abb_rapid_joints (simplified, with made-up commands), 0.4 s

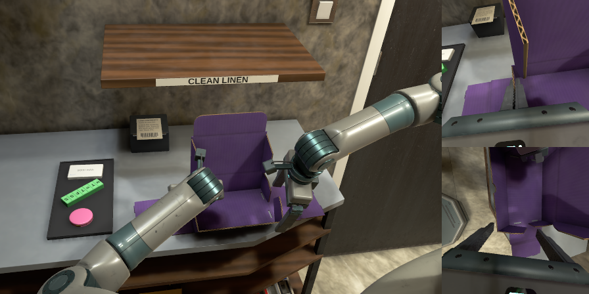R joints 98 30 -105 123 -111 80 -150, 572 -107 67, 36 -2 -93, 85 -40 33, 118. L joints 61 29 -70 106 31 -78 58, 729 79 19, 66 -14 -74, -22 -98 0, 2. Torso joints 666. Base. Camera -70 409 827, 72 -37 -59, -42 -90 6
T_ROB_R: MoveAbsJ [98.1,30.4,-105.3,122.8,-111.4,79.5,-150.4], v10, fine, tool0;
T_ROB_R: g_MoveTo 118.3;
T_ROB_L: MoveAbsJ [60.5,28.8,-69.5,105.8,30.8,-77.9,57.7], v10, fine, tool0;
T_ROB_L: g_MoveTo 2.1;
Set_torso [665.7];
Set_base [0.0,0.0,0.0];

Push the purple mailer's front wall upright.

T_ROB_R: MoveAbsJ [98.1,31.2,-104.5,114.8,-108.0,76.0,-160.7], v100, fine, tool0;
T_ROB_R: g_MoveTo 107.3;
T_ROB_L: MoveAbsJ [60.0,28.7,-69.9,105.1,30.6,-77.3,57.6], v20, fine, tool0;
T_ROB_L: g_MoveTo 0.0;
Set_base [0.1,0.0,0.0];
